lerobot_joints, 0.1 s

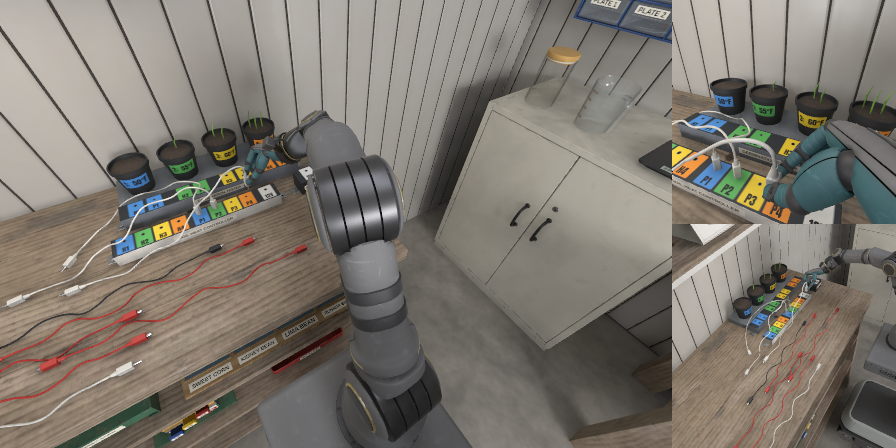R joints -2 22 -21 94 69 56 -40, 568 23 126, -1 67 -75, 100 1 0, 0, tips 12 31 104, 13 49 105, 6 38 53. Torso joints 481. Base. Head -30 49. Camera 7 119 571, 57 -34 -75, -51 -86 0
{"j1.pos": -2.0, "j2.pos": 21.6, "j3.pos": -21.5, "j4.pos": 94.0, "j5.pos": 69.3, "j6.pos": 55.6, "j7.pos": -39.8, "grip.pos": 0, "thumb_x.pos": 12.3, "thumb_y.pos": 30.8, "thumb_z.pos": 104.4, "index_x.pos": 13.2, "index_y.pos": 49.5, "index_z.pos": 104.9, "middle_x.pos": 5.7, "middle_y.pos": 38.0, "middle_z.pos": 53.0, "t1.pos": 481.2, "forward.pos": 0.0, "left.pos": 0.0, "turn_left.pos": 0.0, "pan.pos": -30.5, "tilt.pos": 48.7}

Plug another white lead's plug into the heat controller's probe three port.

{"j1.pos": -3.3, "j2.pos": 24.2, "j3.pos": -20.7, "j4.pos": 90.2, "j5.pos": 69.3, "j6.pos": 54.4, "j7.pos": -37.1, "grip.pos": 0, "thumb_x.pos": 14.4, "thumb_y.pos": 49.4, "thumb_z.pos": 96.4, "index_x.pos": 17.2, "index_y.pos": 30.2, "index_z.pos": 96.2, "middle_x.pos": 5.6, "middle_y.pos": 38.0, "middle_z.pos": 53.0, "t1.pos": 481.2, "forward.pos": 0.0, "left.pos": -0.1, "turn_left.pos": 0.0, "pan.pos": -30.4, "tilt.pos": 48.7}
